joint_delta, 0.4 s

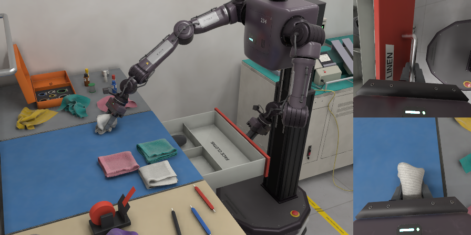R joints 76 11 -134 29 -18 7 131, 783 -222 808, 62 5 -78, 8 -100 0, 38. L joints 19 19 -132 95 75 -58 -34, 150 8 682, 53 -18 -83, -84 1 -54, 12. Torso joints 761. Base. Camera 1115 1326 1744, -35 -79 -50, -91 41 -1

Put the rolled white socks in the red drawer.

R573643621763429360415499 L496501496501500498501488 B500500500
